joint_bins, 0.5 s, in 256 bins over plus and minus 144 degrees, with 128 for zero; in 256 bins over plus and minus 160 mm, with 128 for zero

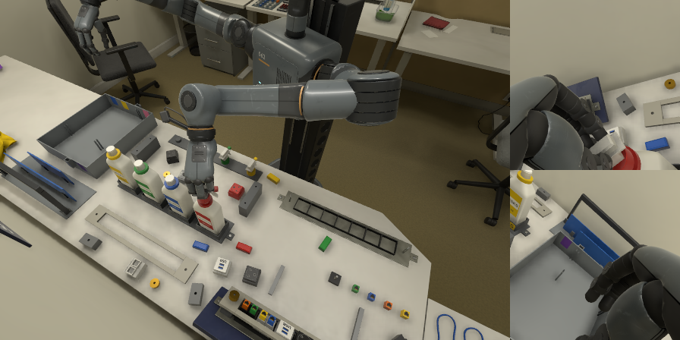R joints 35 89 -4 80 104 -86 -24, 549 -523 321, -1 0 -100, 88 48 -1, 37, tips 16 20 124, 26 73 125, 6 74 125, -13 40 67. L joints 116 73 -105 123 80 -90 121, 558 211 249, 0 -1 -100, -62 -79 1, 11, tips 17 -32 123, 25 -60 125, 6 -60 124, -13 -41 64. Torso joints 576. Base. Camera 668 582 794, -37 -48 -79, -79 62 0

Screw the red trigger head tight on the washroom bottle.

128 128 128 128 128 128 128 100 128 128 128 128 128 128 128 128 128 128 128 128 125 143 128 133 126 158 77 0 128 128 128 128 128 128 128 128 128 128 128 128 128 128 128 128
